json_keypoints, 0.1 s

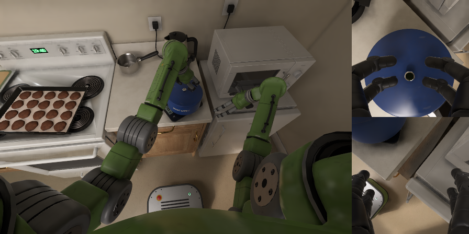R 513 -318 83, 39 32 -87, 64 -76 1, 126, tips 19 -74 147, 18 74 147, -18 74 147, -18 -74 147. L 618 -123 147, 27 -28 -92, -72 -69 0, 39, tips 18 28 131, 18 -28 131, -18 -28 131, -18 27 131. Camera 101 -9 690, 51 -5 -86, -10 -99 0
{"right": {"points": [466.7, -356.0, 186.9, 466.0, -261.8, 82.7, 560.2, -373.5, 83.5], "thumb": [18.8, -74.0, 146.5], "index": [18.4, 74.3, 146.5], "middle": [-18.4, 73.8, 146.8], "ring": [-18.4, -74.0, 146.7]}, "left": {"points": [585.7, -88.9, 257.8, 597.0, -143.4, 147.4, 639.9, -102.2, 147.5], "thumb": [18.2, 27.8, 130.8], "index": [18.4, -27.6, 130.6], "middle": [-18.4, -27.6, 130.6], "ring": [-18.4, 27.4, 130.7]}}

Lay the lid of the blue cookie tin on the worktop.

{"right": {"points": [466.8, -356.1, 186.6, 466.1, -261.8, 82.4, 560.3, -373.5, 83.1], "thumb": [18.7, -74.6, 147.1], "index": [18.4, 73.7, 146.7], "middle": [-18.4, 73.6, 146.9], "ring": [-18.4, -74.3, 146.6]}, "left": {"points": [587.0, -89.0, 233.0, 598.1, -143.5, 122.5, 641.3, -102.2, 122.6], "thumb": [18.2, 27.7, 130.7], "index": [18.4, -28.2, 130.5], "middle": [-18.4, -28.1, 130.6], "ring": [-18.4, 27.6, 130.8]}}
